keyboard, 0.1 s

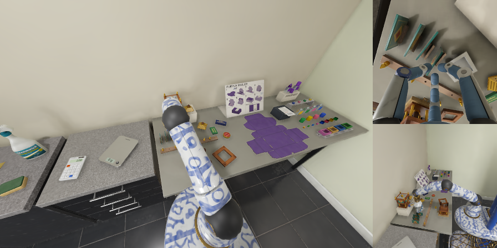R -85 684 612, 0 100 -1, 93 1 38, 15, tips 0 -16 147, 13 8 146, -14 8 147. Base. Camera 759, 0 70 71, 100 0 0

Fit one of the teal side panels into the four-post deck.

-
